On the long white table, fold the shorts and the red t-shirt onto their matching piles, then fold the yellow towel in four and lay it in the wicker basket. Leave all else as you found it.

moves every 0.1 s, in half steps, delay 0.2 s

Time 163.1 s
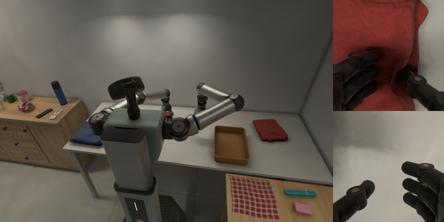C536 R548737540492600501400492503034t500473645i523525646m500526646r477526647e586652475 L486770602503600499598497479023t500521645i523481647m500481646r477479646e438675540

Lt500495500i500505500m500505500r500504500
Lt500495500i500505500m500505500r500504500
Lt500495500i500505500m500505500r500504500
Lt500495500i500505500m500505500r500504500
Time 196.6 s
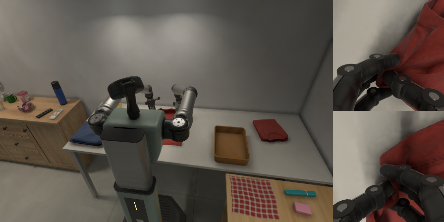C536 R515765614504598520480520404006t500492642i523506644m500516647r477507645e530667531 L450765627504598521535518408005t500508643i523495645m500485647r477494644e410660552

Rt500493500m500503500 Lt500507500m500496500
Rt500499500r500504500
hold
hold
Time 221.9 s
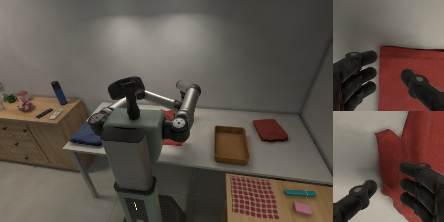C536 R525760600499600500402499481028t500476645i523522647m500522646r477522647e534663529 L510763521500600500402500518030t500525645i523477647m500477647r477477647e443664537

R497528497 L497526500
R499526496 L497522500
R499520499 L497518497
R497516497 L497512497
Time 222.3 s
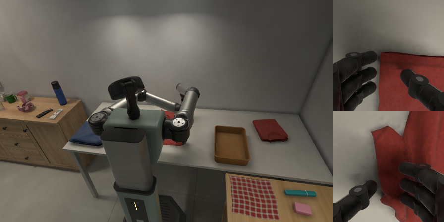C536 R525767601500600500402500482028t500476645i523522647m500522646r477522647e533669530 L510769521499600500401500517030t500525645i523477647m500477647r477477647e444667536

L497506500
hold
Rm500500501
Ri500501500r500501500
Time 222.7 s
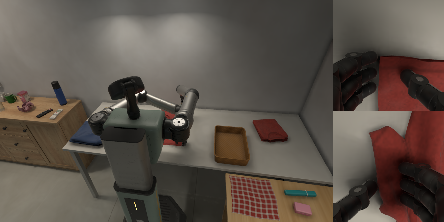C536 R525769601500600500402500482028t500476645i523521647m500522646r477521647e532670530 L510771521500600500401500517030t500524645i523477647m500477647r477477647e444668536

Rt500502500i500499500m500499500r500498500 L499500499t500499500i500502500m500502500r500502500
R499502496t500505500i500495500m500496500r500495500 Lt500495500i500506500m500506500r500505500
Rm500495500 Lr500505500
Rt500505500i500495500m500495500r500495500 Li500506500m500506500r500505500
Rt500505500i500495500m500495500r500495500 Lt500495500i500506500m500506500r500506500
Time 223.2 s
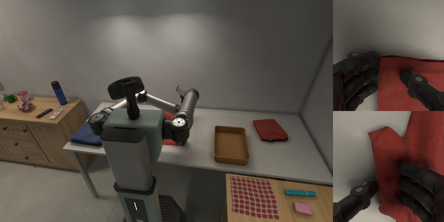C536 R525769601499600500402500482022t500480645i523518646m500519647r477518647e532670530 L510771520499600500401499517023t500522645i523481647m500481647r477481647e445668536

Rt500505500i500495500m500495500r500495500 Li500506500m500506500r500506500
Rt500505500i500495500m500495500r500495500 Lt500495500i500506500m500506500r500506500
Rt500505500i500495500m500495500r500495500 Li500506500m500506500r500506500
Rt500505500i500495500m500495500r500495500 Lt500495501i500506500m500506500r500506500
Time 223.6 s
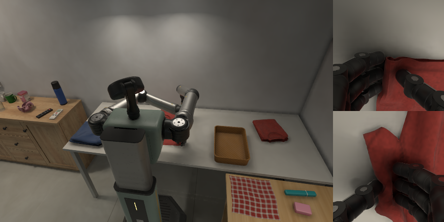C536 R525769601499600500402500482011t500485645i523513646m500514647r477513646e532670530 L510771520499600500401499517012t500517645i523488647m500488647r477487647e445668536

Rt500505500i500495500m500495500r500495500 Lt500496500i500506499m500506499r500506499
Rt500505500i500495500m500495500r500495500 Lt500495500i500506499m500506499r500506499
Rt500505500i500495500m500495500r500495500 Lt500495500i500506500m500506500r500506500
Rt500506500i500495500m500494500r500495500 Lt500495500i500505500
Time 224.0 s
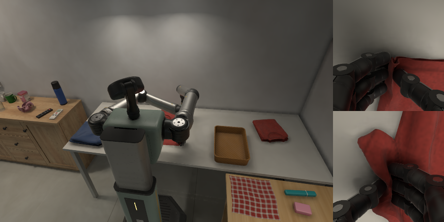C536 R525769601500600500402500482002t500489645i523507646m500509647r477508647e532670530 L510771520499600500401499517002t500513645i523495647m500494647r477494646e445668536

Rt500507499i500495500m500499499r500495500 Lt500498499i500501500m500502499r500501500
Rt500503499i500497500m500497499r500497500 Lt500488495i500505497m500508496r500505497
Rt500512494i500495498m500491497r500495498 Lt500480490i500509495m500513494r500509495
Rt500520489i500491495m500486495r500491495 Lt500475486i500511494m500517492r500512494
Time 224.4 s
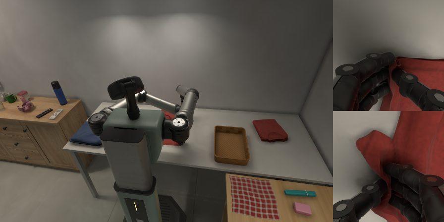C536 R525769601500600500402500482001t500491647i523503647m500510648r477503647e532670530 L510771520499600500401499517001t500512645i523499646m500494648r477498646e445668536

Rt500526485i500489494m500483493r500488494 Lt500476487i500508496r500509496
Rr500491495 Lm500518492
Lr500503499
hold
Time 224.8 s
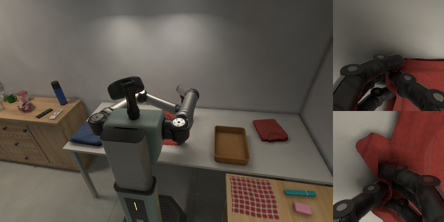C536 R525769601500600500402500482000t500493646i523495643m500511648r477495643e532670530 L510771521499600500402500517000t500509644i523509641m500492648r477507642e445668536

R497502497r500498499
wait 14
R497496497 L497496500
R496490498 L497490500
R496486498 L496488498
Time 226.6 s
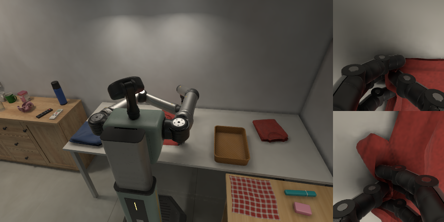C536 R525769601500600500402500482000t500493645i523494642m500511648r477494642e532670530 L510771521500600500402500517000t500508644i523510641m500491649r477506643e444668536

R495480497m500480492 L495486497r500503498
R495476497t500520488 L495484497t500481489
R495474497 L496482498
R496470498 L494482500
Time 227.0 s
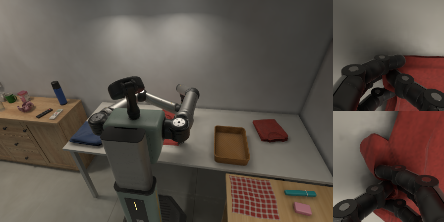C536 R524766601500600500402500482000t500498643i523494642m500515649r477493642e533668530 L509768521500600500402500517000t500506643i523510641m500489649r477506643e443667536

R494468500 L494482500
R496480498m500477491 L496488498
R496492496
hold
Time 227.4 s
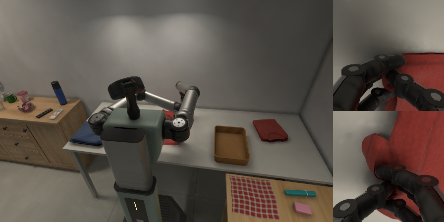C536 R524760601500600500402500482000t500498643i523494642m500515650r477493642e533665530 L509765521500600500401500517000t500505643i523510641m500489650r477506643e442665537

R499498499 Lm500522490
hold
hold
hold
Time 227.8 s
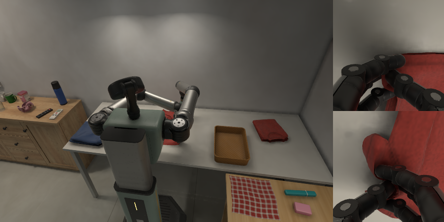C536 R524760601500600500402500482000t500499643i523494642m500515650r477493642e533665530 L509765521500600500401500517000t500505643i523510641m500489650r477506643e443665537

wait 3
R493490498501502499500 L494494500500500497500
R487482498503502495500 L492488499499498493500
R480474499506502492500 L487484501499498490500
R473470500505504490500 L483484502498498489500
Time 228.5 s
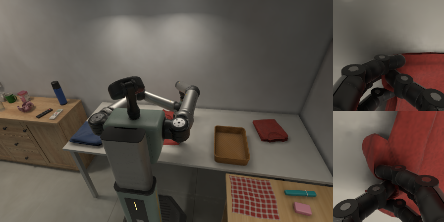C536 R523759601501600501401502483000t500499643i523494642m500515650r477493642e533663529 L508764521502600499401502517000t500505643i523510641m500489650r477506643e440664539

R470470500506504489500 L482484500497498487500
R467474502506502489500 L480486502498498486500
R466478501506504489500 L479488503497498484500
R465480499508506488500 L477490501497498484500
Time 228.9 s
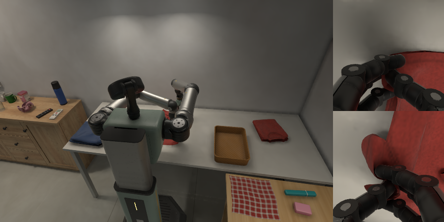C536 R517753602509599506402510486000t500500643i523494642m500516650r477493641e531659529 L505761521512599498402512515000t500505643i523510641m500489650r477506643e431664544

R463482501508506488500 L474492501495498483500
R459486502508506488500 L474494501495500483500
R459490502507506486500 L476496503497500484500
R460494500507506486500 L476498500497498484500
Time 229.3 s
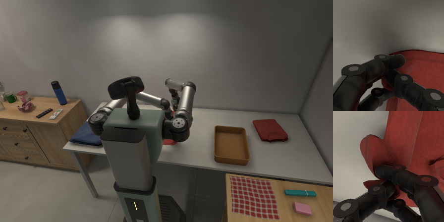C536 R509749603518598511402519491000t500500643i523494642m500516650r477493641e525657531 L500759522524597495404525514000t500505643i523510641m500488650r477506642e417666550

R460500500507508486500 L477500501497498484500
R462506502507508486500 L477504501495498486500
R462512502505506488500 L477508501495498486500
R462516502505506488500 L480510502497498484500
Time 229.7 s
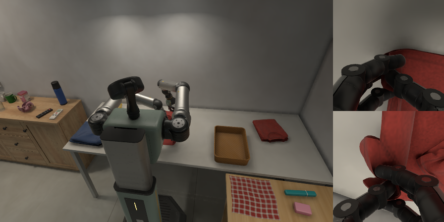C536 R501750604529595514404529498000t500500642i523493642m500516650r477493641e514658533 L496759523535593493407536512000t500504643i523510641m500488650r477506642e404670554

R463518501508506488500 L482510500497500484500
R470520500508506488500 L483510499497500484500
R474524501505506488500 L486514499497500484500
R476528500504506489500 L486516502497500484500
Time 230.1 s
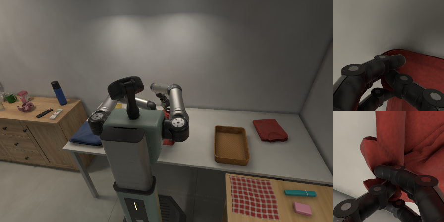C536 R493754604538591517408538504000t500501642i523493642m500516650r477492641e501664533 L492762523546588490412547510000t500504643i523510641m500488650r477506642e392676555

R477528499505506490500 L486516502497500487500
R483526499506506492500 L489516499498498489500
R487522498505504493500 L493514498499500490500
R492516497503504495500 L496510498499500493500
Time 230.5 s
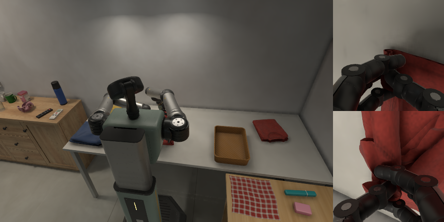C536 R488760605545587517411544509000t500501642i523493641m500516650r477492641e488673532 L489765523555583488417556508000t500504642i523510641m500488650r477507642e381684554

R497508497 L499504499
hold
hold
hold
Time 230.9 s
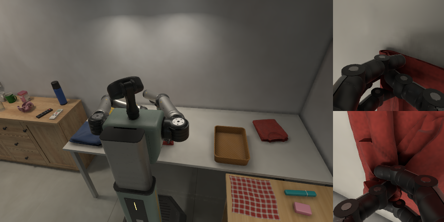C536 R487763605548586517412547511000t500501642i523493641m500516650r477492641e483678531 L488767524557581488419558508000t500504642i523510641m500488650r477507642e378686553

hold
hold
R505498493 L503500497
R506498492
L503500497
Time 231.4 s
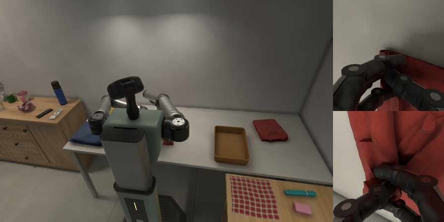C536 R487763605548586517412547511000t500501642i523493641m500516650r477492641e483677531 L489767524557581488419558508000t500504642i523510641m500488650r477507642e378686553

hold
R502496496m500475490
Ri500499500
hold
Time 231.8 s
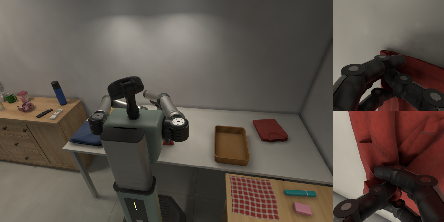C536 R488763605548586517412547511000t500501642i523493641m500516650r477492641e484677531 L489767523557581488419558508000t500504642i523510641m500488650r477507642e378686553

Rr500499500
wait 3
Rt500514491m500476490 L501498499t500485491i500499501r500502499
Rt500504496i500508502m500484493r500509503 Lt500493495i500491503m500514493r500494501
Rt500486502i500519504m500498496r500519505 Lt500509501i500477506m500499497r500485503
Rt500476503i500524504m500507497r500524504 Lt500519503i500473505m500490498r500473504
Rt500474504m500508497 Lt500521503i500481502m500489497r500476503
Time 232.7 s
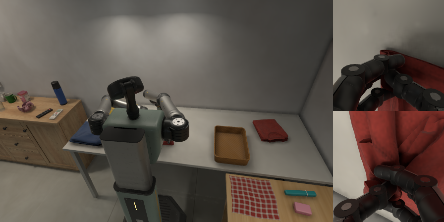C536 R488763605548586517412547511000t500501642i523496643m500516650r477496643e484676531 L489767524557581488419558508000t500504642i523505642m500488649r477504643e379686553

Rt500481502i500516502m500508499r500516502 Lt500515502i500486501m500491499
Rt500491500r500510501 Lt500507501r500494501
Rt500498500m500501500 Lt500502500m500499500
Ri500504500 L500498497
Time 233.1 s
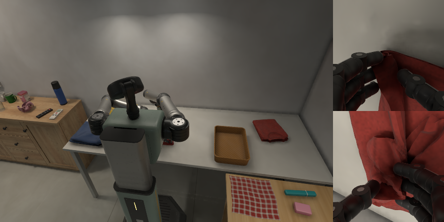C536 R488763605548586517412547511029t500476645i523519646m500523647r477519646e484676531 L489767524557581488419558508027t500523645i523481646m500478646r477479646e379686553

hold
L501498499
hold
Ri500499500
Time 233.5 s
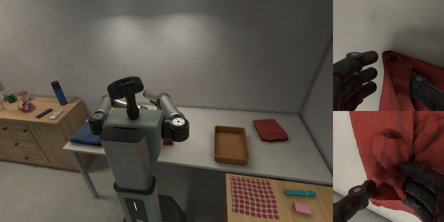C536 R488763605548586517412547511030t500475645i523524646m500524647r477523647e484676531 L489767524557581488419558508028t500524645i523478647m500478646r477478647e378686553

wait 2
R502500496501500504500 L499498499500500503500
R497500497504498510500 L493500498502500509500
R492498497505496517500 L489500499505500514500
R485496495506496524500 L483498499504500520500
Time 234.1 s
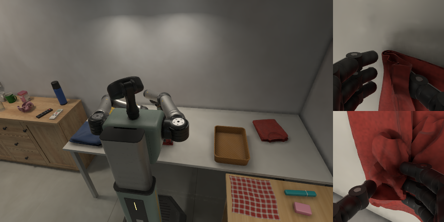C536 R487763605545587519411543511030t500476645i523523646m500524647r477523647e488674532 L488767524555583488418556508028t500524645i523478647m500478646r477478647e380685553

R478490496508494527500 L477494499504502523500
R470488497508492527500e574468502 L475490498507506523500
R473482494504488526500e565470498 L472486501510510523500e535450506
R484474488500484521500 L472482501510514520500
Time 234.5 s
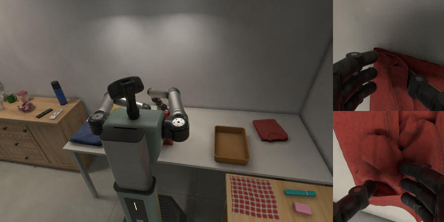C536 R482762605527593525404525509030t500476645i523523646m500523647r477523647e504667534 L483766524541591491410542512029t500524645i523478647m500478646r477478647e386678554

R497466479495480515500 L472478501509518516500
R503458468492474509500 L470474500509524513500
R510454457490472506500 L470472500511526512500
R513456451488472505500 L472470498511526512500
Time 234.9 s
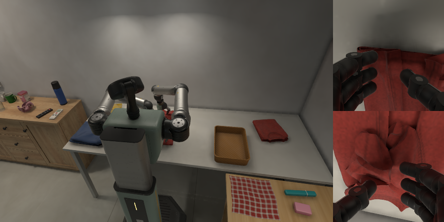C536 R479755601512596526401514493030t500476645i523523646m500523647r477523647e518659532 L476762525529596493408529527029t500524645i523478647m500478646r477478647e390668555

R516468449490472504500 L475474498509526510500
R516482446491472502500 L477482499508526509500
R519494443492472499500 L476488500507526507500
R524498439492470497500e539482481 L473490500505528506500e492478497
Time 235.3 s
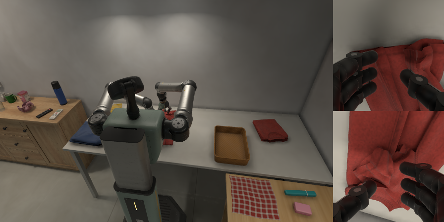C536 R482748590504598521405510471030t500476645i523523646m500523647r477523647e531653528 L470757525520598496414520547029t500524645i523478647m500478646r477478647e391660554

R531498435492470497500e542480479 L472490498505528506500e489478496
R533498431492472497500 L472490498505528503500e486484496
R536498429493472498500 L473492500505528503500e486484496
R536498426493470498500 L473494500505528506500
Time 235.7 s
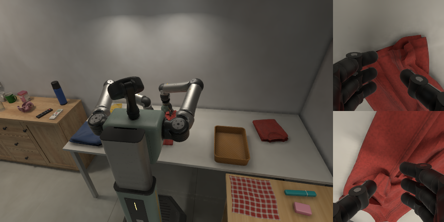C536 R488748576502599516414510450030t500476645i523523646m500523647r477523647e541649523 L464755526516599496425515565029t500524645i523478647m500478646r477478647e389656553

R534498427493470498500 L476494497505528506500
R531500427493472495500 L477494499504528504500
R526498429493472495500 L480496499504526504500
R518498430492470497500 L482496500507528505500
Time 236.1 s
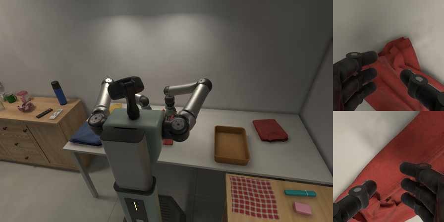C536 R496748560501599512427509432030t500476645i523523646m500523647r477523647e552646516 L459753526511599496441510580029t500524645i523478647m500478646r477478647e387653552

R511498434493470498500 L487496498507528505500
R504498438493472498500 L493498498504528504500
R498500443493472498500e503488492 L496500498504528504500
R491504447493472498500e500492497 L499500499504530504500
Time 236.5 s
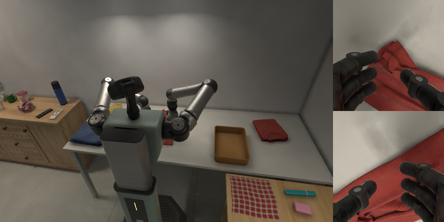C536 R499748546501600508445507417030t500476645i523523646m500523647r477523647e558645511 L456753526507600498459505591029t500524645i523478647m500478646r477478647e388651552

R486508448494474500500e499502501 L500502497503530503500
R488512450497474500500 L501504499503530503500
R487516452497474500500 L501506499503528503500
R486520451494474500500 L501508499501528504500
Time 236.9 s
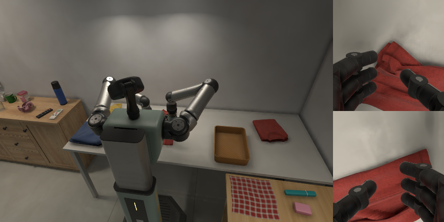C536 R497750535500600505463504407030t500476645i523523646m500523647r477523647e559644511 L456754526504600499480502598029t500524645i523478647m500478646r477478647e391649552

R486520454494474500500 L501508499501528504500
R486520459496476501500 L503508500503528503500
R486516467497480500500 L501508499503522503500e519494497
R487514474497484500500 L503506497501516501500
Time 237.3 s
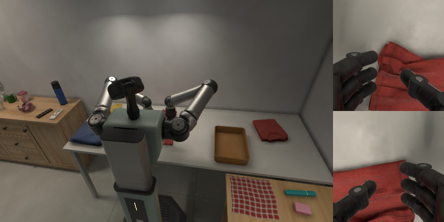C536 R494754525500600501482501402030t500476645i523523646m500523647r477523647e557647513 L456756526501600499502500600029t500524645i523478647m500478646r477478647e395650552

R491508484497490500500 L503502497501510501500
hold
R499498496500500500500
R499498499
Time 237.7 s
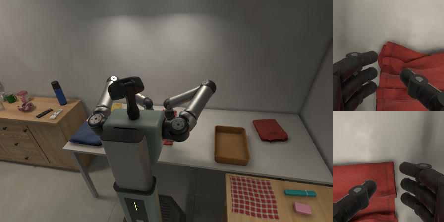C536 R492757522500600499490499401030t500476645i523523646m500523647r477523647e556649515 L457757526500600500510500600029t500524645i523478647m500478646r477478647e398649551

hold
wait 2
R497500500 L497498500
R496500501
hold
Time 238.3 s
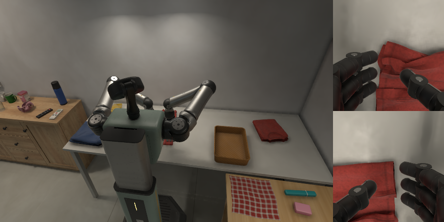C536 R492757522500600500489500401030t500476645i523523646m500523647r477523647e556649515 L457757526500600500510500600029t500524645i523478647m500478646r477478647e398649551

hold
hold
R503492516500504500500
R506484537500510500500
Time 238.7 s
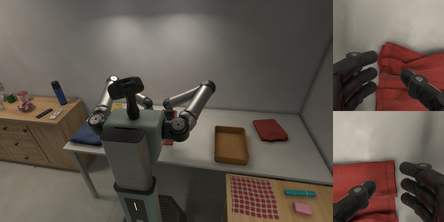C536 R492757522500600500489499401030t500476645i523523646m500523647r477523647e555649515 L457757526500600500510500600029t500524645i523478647m500478646r477478647e398649551

R509478561500516500500e500484494
R512476577501518499500
R513476584501520499500
R510480584500520500500 L497500497
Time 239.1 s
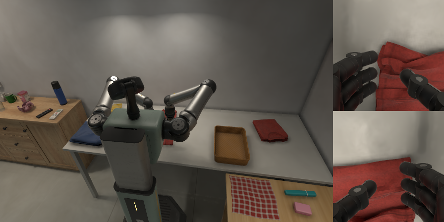C536 R494753535500600500479500402030t500476645i523523646m500523647r477523647e555646514 L457757526500600500510500600029t500524645i523478647m500478646r477478647e398649551

R509484586500520500500
R509490586501520499500e473500518
R506494585501522499500e470502521
R503498585503522500500e463506525 L499498499
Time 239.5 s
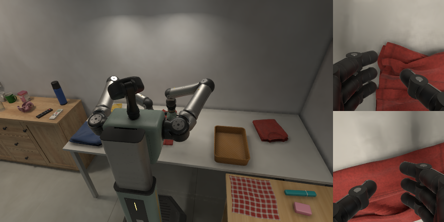C536 R497750554500600499464499407030t500476645i523523646m500523647r477523647e552646516 L457757526500600500510500600029t500524645i523478647m500478646r477478647e398649551

R502502587501522499500e457516530
R499504589501522499500e447518534
R494506590501522499500
R494506590503520500500
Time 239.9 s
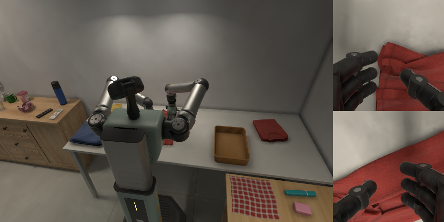C536 R497750573500600499449499414030t500476645i523523646m500523647r477523647e543648522 L457757526500600500510500600029t500524645i523478647m500478646r477478647e398649551

R495508588503520500500
R496510583501522499500
R497512578501520499500
R500514569501516499500
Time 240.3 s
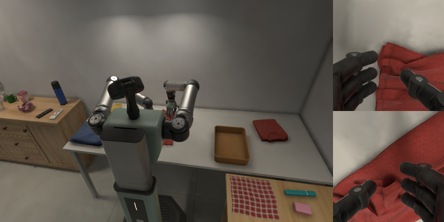C536 R497752593500600499436499423030t500476645i523523646m500523647r477523647e527655530 L457757526500600500510500600029t500524645i523478647m500478646r477478647e398649551

R499518554503510500500
R499518538503506500500
R500510518
hold
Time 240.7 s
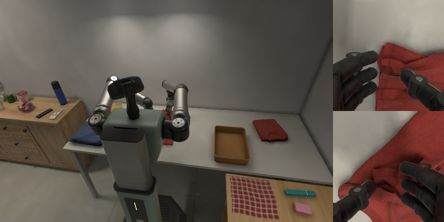C536 R496756605500600499430499429030t500476645i523523646m500523647r477523647e511664534 L456757526500600500510500600029t500524645i523478647m500478646r477478647e398649551

hold
hold
hold
hold
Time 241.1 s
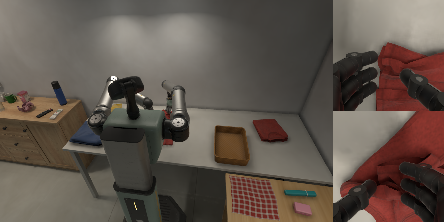C536 R496757606500600500430500429030t500476645i523523646m500523647r477523647e510665534 L457757526500600500510500600029t500524645i523478647m500478646r477478647e398649551

R502498493
hold
hold
hold
R503504495
